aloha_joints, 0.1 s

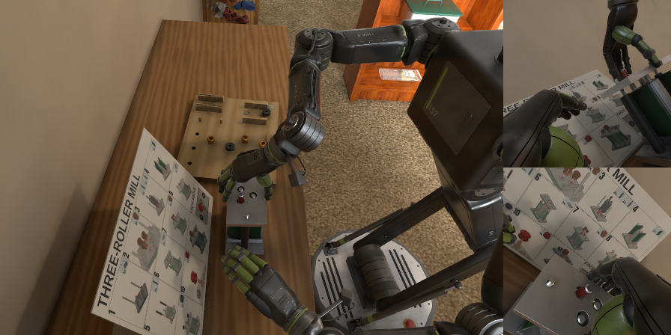R joints 87 6 -91 81 50 -85 85, 560 44 157, 0 -1 -100, 99 -15 0, 84, tips 15 -1 125, 21 98 126, 4 98 125, -12 98 121, -28 94 107. L joints 27 40 -26 73 138 -46 -89, 581 207 106, 44 -67 -60, -42 43 -80, 96, tips 15 12 123, 21 -106 124, 4 -106 125, -13 -107 122, -28 -104 102. Torso joints 443. Base. Camera 668 555 839, -14 -65 -74, -99 16 5
[0.474, 0.693, -0.448, 1.274, 2.410, -0.794, -1.548, 1.00, 0.015, 0.012, 0.123, 0.021, -0.106, 0.124, 0.004, -0.106, 0.125, -0.013, -0.107, 0.122, -0.028, -0.104, 0.102, 1.517, 0.106, -1.587, 1.416, 0.875, -1.488, 1.491, 0.88, 0.015, -0.001, 0.125, 0.021, 0.098, 0.126, 0.004, 0.098, 0.125, -0.012, 0.098, 0.121, -0.028, 0.094, 0.107, 0.443, 0.000, 0.000, 0.000]

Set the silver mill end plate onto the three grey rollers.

[0.473, 0.693, -0.448, 1.275, 2.410, -0.794, -1.548, 1.00, 0.015, 0.012, 0.123, 0.021, -0.106, 0.124, 0.004, -0.106, 0.125, -0.013, -0.107, 0.122, -0.028, -0.104, 0.102, 1.502, 0.106, -1.594, 1.417, 0.860, -1.480, 1.499, 0.72, 0.015, 0.040, 0.120, 0.021, 0.079, 0.128, 0.004, 0.084, 0.125, -0.012, 0.090, 0.122, -0.027, 0.095, 0.106, 0.443, 0.000, 0.000, 0.000]
